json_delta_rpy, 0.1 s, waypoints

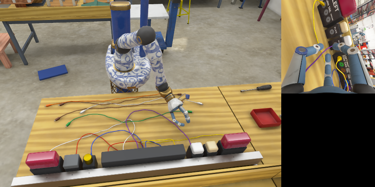R 576 316 88, 83 43 -37, 56 -68 46, 29, tips 0 -23 147, 19 11 147, -19 11 146. Base. Camera 1170 -39 962, -69 10 -72, 12 99 2

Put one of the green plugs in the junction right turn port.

{"arm": {"position": {"x": -88.2, "y": 0.9, "z": -4.6}, "rotation": {"roll": -1.6, "pitch": 1.5, "yaw": 25.5}, "thumb": {"thumb_x": 0.0, "thumb_y": 0.4, "thumb_z": 0.2}, "index": {"index_x": 0.0, "index_y": 0.1, "index_z": 0.0}, "middle": {"middle_x": -0.2, "middle_y": 0.8, "middle_z": 0.1}}, "base": {"forward": 0.3, "left": 0.0, "turn_left": -0.1}}
